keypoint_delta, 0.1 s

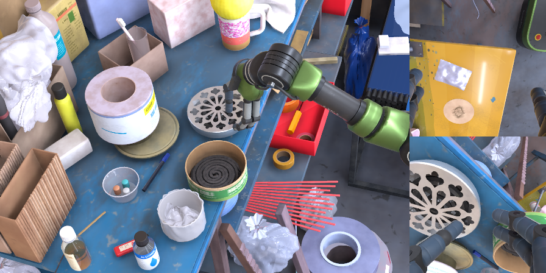R -59 1187 1057, -32 95 -3, 46 13 -88, 36, tips 0 -27 146, 12 26 147, -12 26 147. L 28 1584 554, 0 100 0, 94 0 -34, 126, tips 0 75 145, 12 -74 147, -12 -74 147. Camera 2527, -8 76 64, 99 11 0

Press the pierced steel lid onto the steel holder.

R500500500501500495497499503t500500500i500500500m500500500 L500500500500500500500500500
